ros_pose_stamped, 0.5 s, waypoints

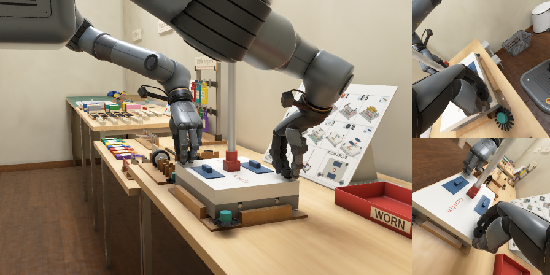R 548 -94 921, 0 -2 -100, -2 100 -2, 32, tips 17 23 124, 26 71 125, 6 72 125, -13 42 58. L 386 137 917, 0 1 -100, -6 100 1, 32, tips 16 -22 124, 26 -72 125, 6 -71 124, -13 -42 58. Base. Camera 83 -846 1130, 34 93 -16, 94 -35 0
right_pose: {position: {x: 0.5480, y: -0.0936, z: 0.9213}, orientation: {x: 0.009, y: -1.000, z: 0.009, w: 0.002}}
right_gripper: {position: 0.0324}
right_thumb: {thumb_x: 0.0175, thumb_y: 0.0225, thumb_z: 0.1238}
right_index: {index_x: 0.0257, index_y: 0.0714, index_z: 0.1248}
right_middle: {middle_x: 0.0056, middle_y: 0.0715, middle_z: 0.1250}
right_ring: {ring_x: -0.0134, ring_y: 0.0420, ring_z: 0.0580}
left_pose: {position: {x: 0.3861, y: 0.1366, z: 0.9171}, orientation: {x: -0.030, y: 1.000, z: 0.006, w: 0.001}}
left_gripper: {position: 0.0325}
left_thumb: {thumb_x: 0.0160, thumb_y: -0.0221, thumb_z: 0.1238}
left_index: {index_x: 0.0258, index_y: -0.0716, index_z: 0.1251}
left_middle: {middle_x: 0.0056, middle_y: -0.0706, middle_z: 0.1244}
left_ring: {ring_x: -0.0134, ring_y: -0.0419, ring_z: 0.0577}
base: {forward: 0.0000, left: 0.0000, turn_left: 0.000}

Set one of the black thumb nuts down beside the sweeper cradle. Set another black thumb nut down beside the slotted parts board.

right_pose: {position: {x: 0.5468, y: -0.0910, z: 0.9213}, orientation: {x: -0.479, y: -0.878, z: 0.003, w: -0.001}}
right_gripper: {position: 0.0247}
right_thumb: {thumb_x: 0.0169, thumb_y: 0.0272, thumb_z: 0.1238}
right_index: {index_x: 0.0249, index_y: 0.0680, index_z: 0.1248}
right_middle: {middle_x: 0.0056, middle_y: 0.0674, middle_z: 0.1250}
right_ring: {ring_x: -0.0133, ring_y: 0.0405, ring_z: 0.0668}
left_pose: {position: {x: 0.3861, y: 0.1366, z: 0.9191}, orientation: {x: 0.467, y: 0.884, z: -0.002, w: -0.003}}
left_gripper: {position: 0.0247}
left_thumb: {thumb_x: 0.0167, thumb_y: -0.0271, thumb_z: 0.1238}
left_index: {index_x: 0.0249, index_y: -0.0674, index_z: 0.1250}
left_middle: {middle_x: 0.0056, middle_y: -0.0679, middle_z: 0.1245}
left_ring: {ring_x: -0.0133, ring_y: -0.0404, ring_z: 0.0658}
